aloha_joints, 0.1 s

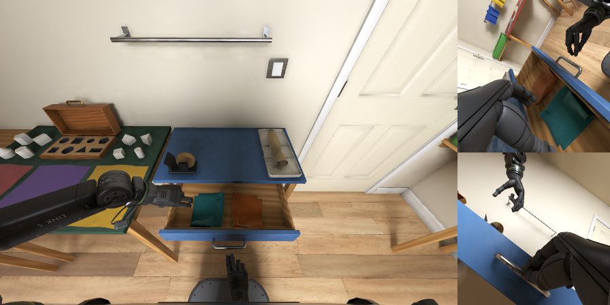R joints -14 19 -73 81 -124 -81 125, 237 -3 733, 91 16 -37, 37 6 93, 0, tips 12 36 103, 20 41 105, 5 43 105, -8 35 51, -18 34 46. L joints 38 75 -59 135 -104 45 138, 365 175 892, 31 0 -95, -1 100 0, 70, tips 12 2 105, 19 -80 106, 5 -81 106, -8 -34 55, -18 -33 50. Torso joints 713. Base. Head 0 46. Camera 132 1 1385, 69 0 -72, 0 -100 0
[0.660, 1.313, -1.025, 2.365, -1.808, 0.783, 2.413, 0.87, 0.012, 0.002, 0.105, 0.019, -0.080, 0.106, 0.005, -0.081, 0.106, -0.008, -0.034, 0.055, -0.018, -0.033, 0.050, -0.252, 0.331, -1.281, 1.418, -2.160, -1.411, 2.186, 0.00, 0.012, 0.036, 0.103, 0.020, 0.041, 0.105, 0.005, 0.043, 0.105, -0.008, 0.035, 0.051, -0.018, 0.034, 0.046, 0.713, 0.000, 0.000, 0.000, -0.001, 0.803]

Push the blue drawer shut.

[0.661, 1.314, -1.025, 2.365, -1.808, 0.783, 2.413, 0.87, 0.012, 0.002, 0.105, 0.019, -0.081, 0.105, 0.005, -0.080, 0.106, -0.008, -0.034, 0.055, -0.018, -0.033, 0.050, -0.265, 0.324, -1.244, 1.420, -2.181, -1.383, 2.201, 0.12, 0.011, 0.024, 0.103, 0.022, 0.053, 0.106, 0.005, 0.055, 0.106, -0.008, 0.034, 0.054, -0.018, 0.034, 0.048, 0.713, 0.000, 0.000, 0.000, -0.001, 0.803]
